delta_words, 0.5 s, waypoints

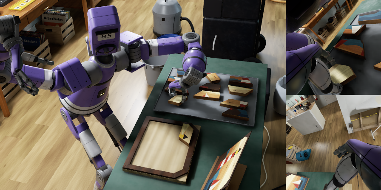R -367 648 1010, 82 57 -8, -33 35 -88, 96, tips 15 -12 123, 21 106 124, 4 106 125, -13 107 122. L 130 1108 1471, -2 100 1, 67 2 -74, 49, tips 15 -13 124, 24 -77 125, 6 -77 126, -10 -41 62. Base. Camera 1151, -3 59 81, 100 4 0

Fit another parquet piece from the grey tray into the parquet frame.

R left 1 tipaway 0 L right 16 up 47 near 52 tipnear 8 ccw 6 tipright 9 close 15t501478496i499511498m499513497r500500496 B500500500
